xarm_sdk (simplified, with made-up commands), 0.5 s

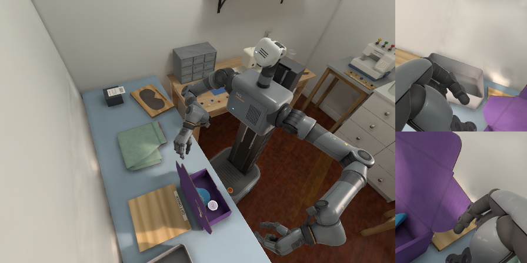R 500 -61 160, 22 32 -92, 94 17 29, 17, tips 17 23 123, 26 69 125, 6 44 75, -13 40 67. L 531 422 267, 17 -79 -58, -98 -22 1, 14, tips 17 -24 123, 25 -65 124, 6 -44 75, -13 -40 67. Base. Camera 851 365 1046, -45 -44 -78, -75 66 6
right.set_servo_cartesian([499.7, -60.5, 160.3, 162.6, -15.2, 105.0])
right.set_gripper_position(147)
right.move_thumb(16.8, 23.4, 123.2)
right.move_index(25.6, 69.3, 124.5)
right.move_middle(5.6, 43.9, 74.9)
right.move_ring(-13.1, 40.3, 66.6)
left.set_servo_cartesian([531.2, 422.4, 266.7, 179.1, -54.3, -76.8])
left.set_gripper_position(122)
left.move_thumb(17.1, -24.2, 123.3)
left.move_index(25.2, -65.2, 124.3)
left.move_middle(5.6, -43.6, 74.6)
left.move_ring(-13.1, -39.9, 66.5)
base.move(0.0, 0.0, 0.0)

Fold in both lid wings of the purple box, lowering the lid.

right.set_servo_cartesian([510.3, -81.6, 172.3, 163.2, -31.3, 91.5])
right.set_gripper_position(149)
right.move_thumb(16.8, 23.2, 123.2)
right.move_index(25.7, 69.2, 124.5)
right.move_middle(5.6, 43.6, 75.0)
left.set_servo_cartesian([599.9, 413.4, 237.2, 179.6, -54.8, -76.2])
left.set_gripper_position(141)
left.move_thumb(17.1, -23.9, 123.4)
left.move_index(25.4, -69.1, 124.7)
left.move_middle(5.6, -44.1, 74.9)
left.move_ring(-13.1, -40.1, 67.2)
